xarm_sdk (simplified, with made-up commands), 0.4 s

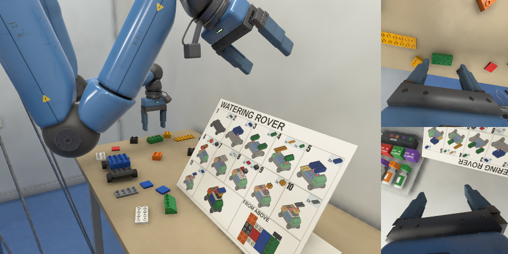R 551 -249 411, 81 -6 -58, -25 86 -44, 94. L 442 368 75, 0 0 -100, -96 -28 0, 72. Base. Camera 247 -734 449, 29 90 -32, 95 -30 3
right.set_servo_cartesian([551.2, -248.6, 410.9, -143.1, 43.4, -136.6])
right.set_gripper_position(850)
left.set_servo_cartesian([441.5, 367.9, 75.1, 179.9, -0.1, -73.7])
left.set_gripper_position(656)
base.move(0.0, 0.0, 0.0)

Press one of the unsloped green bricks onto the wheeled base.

right.set_servo_cartesian([551.1, -248.9, 410.8, -143.1, 43.4, -136.6])
left.set_servo_cartesian([445.6, 373.8, 58.3, 180.0, 0.0, -69.9])
base.move(0.0, -0.1, 0.0)
